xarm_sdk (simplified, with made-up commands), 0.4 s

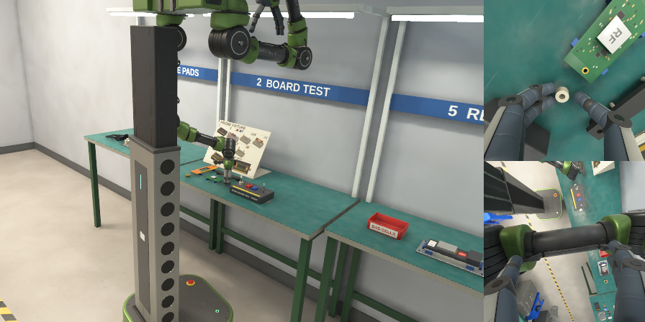R 266 -213 1620, 0 0 -100, 100 0 0, 126, tips 0 -75 146, 12 74 147, -12 74 147. L 400 166 817, 0 0 -100, 63 77 0, 28, tips 0 23 146, 12 -22 147, -12 -21 146. Base. Camera -719 -1320 1572, 60 73 -32, 79 -61 6
right.set_servo_cartesian([265.8, -212.8, 1619.6, -179.9, 0.0, 90.0])
right.set_gripper_position(850)
right.move_thumb(0.0, -74.9, 145.6)
right.move_index(11.5, 73.6, 146.7)
right.move_middle(-11.5, 73.6, 146.7)
left.set_servo_cartesian([400.0, 166.1, 817.0, 180.0, 0.2, 140.6])
left.set_gripper_position(186)
left.move_thumb(0.0, 23.1, 145.5)
left.move_index(11.5, -21.8, 146.7)
left.move_middle(-11.5, -21.3, 146.1)
base.move(0.0, 0.0, 0.0)

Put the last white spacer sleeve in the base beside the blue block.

right.set_servo_cartesian([265.8, -212.8, 1619.6, -179.9, 0.1, 90.0])
left.set_servo_cartesian([400.0, 166.1, 817.3, 180.0, 0.2, 140.6])
left.set_gripper_position(69)
left.move_thumb(0.0, 11.7, 143.7)
left.move_index(11.5, -10.8, 145.0)
left.move_middle(-11.5, -12.2, 145.1)
base.move(-0.3, 0.2, 0.0)
